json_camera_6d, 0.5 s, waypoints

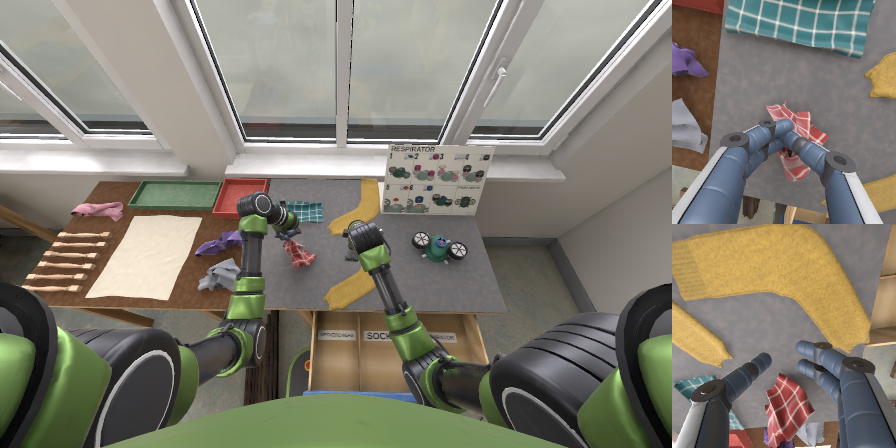R 51 95 851, -14 52 84, -6 84 -54, 27, tips 0 -22 146, 12 21 147, -12 21 147. L -174 41 879, -7 42 90, 99 -5 11, 0, tips 0 4 144, 12 1 144, -12 -6 147. Base. Head 0 57. Camera 1651, 0 -54 -84
{"right": {"position": [0.051, 0.095, 0.851], "rotation": [0.988, 0.128, 0.083, -0.064, 0.842, -0.536], "gripper": 0.027, "thumb": [0.000, -0.022, 0.146], "index": [0.012, 0.021, 0.147], "middle": [-0.012, 0.021, 0.147]}, "left": {"position": [-0.174, 0.041, 0.879], "rotation": [-0.092, -0.907, 0.412, 0.993, -0.053, 0.106], "gripper": 0.000, "thumb": [0.000, 0.004, 0.144], "index": [0.012, 0.001, 0.144], "middle": [-0.012, -0.006, 0.147]}, "base": [0.000, 0.000, 0.000], "head": [0.002, 0.999]}

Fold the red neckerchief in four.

{"right": {"position": [0.057, 0.094, 0.852], "rotation": [0.988, 0.128, 0.083, -0.064, 0.842, -0.536], "gripper": 0.027, "thumb": [0.000, -0.023, 0.145], "index": [0.012, 0.021, 0.146], "middle": [-0.012, 0.022, 0.146]}, "left": {"position": [-0.216, 0.067, 0.924], "rotation": [-0.260, -0.843, 0.470, 0.957, -0.161, 0.242], "gripper": 0.000, "thumb": [0.000, -0.020, 0.130], "index": [0.012, 0.015, 0.136], "middle": [-0.012, 0.016, 0.136]}, "base": [0.000, 0.000, 0.000], "head": [0.002, 0.999]}
